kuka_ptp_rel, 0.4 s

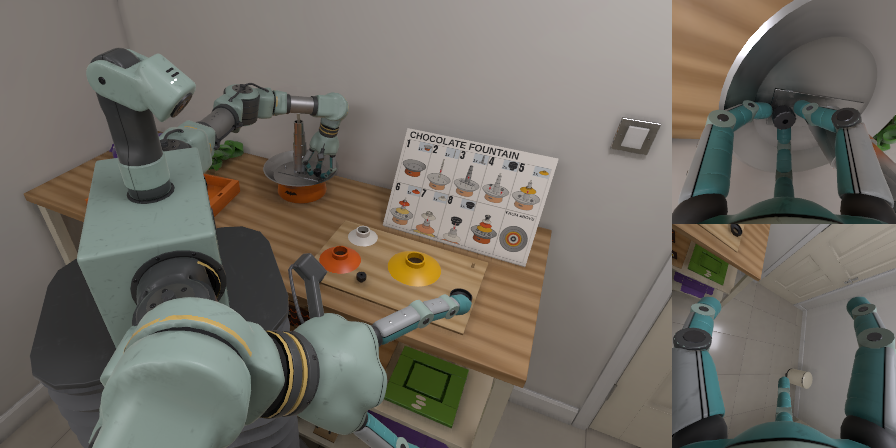R joints 96 116 -36 135 -88 93 -126, 258 -404 447, 80 19 -57, 46 -81 36, 142, tips 0 -82 147, 71 41 147, -71 41 147. L joints 90 63 -103 64 121 -110 41, 461 598 92, -19 17 -97, -98 -8 18, 26, tips 0 22 146, 17 -14 145, -16 -9 145. Torso joints 413. Camera 103 -636 820, 26 76 -59, 95 -32 0

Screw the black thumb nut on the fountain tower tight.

L: PTP_REL {A1 2.35, A2 -0.32, A3 -4.31, A4 0.10, A5 0.88, A6 2.04, A7 36.65}
L: GRIP(28.1)
L: SET_middle({middle_x -1.4, middle_y -1.0, middle_z 0.6})
